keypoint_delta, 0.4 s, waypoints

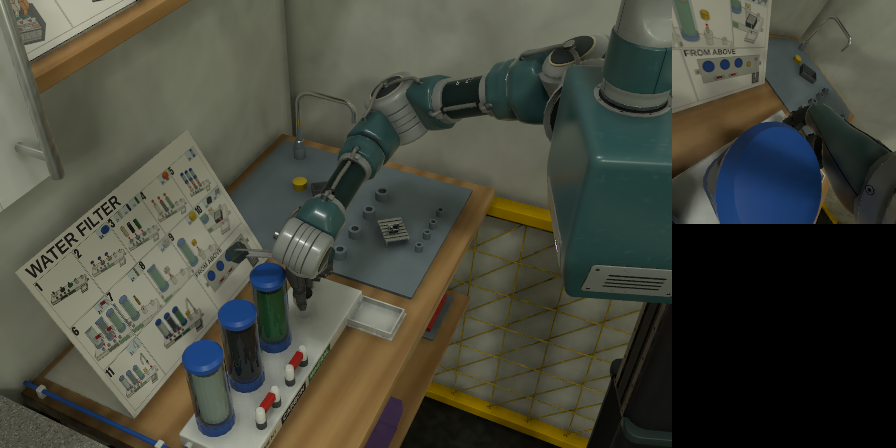R -72 881 877, 0 100 -1, 2 1 100, 36, tips 14 21 124, 24 74 126, 6 72 125, -10 41 58, -22 41 52. Base. Camera 962, -1 64 77, 100 2 0

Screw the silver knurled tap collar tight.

R499500502545500511459500487t501498500i500502500m501504500r500499507l501499505 B500500500
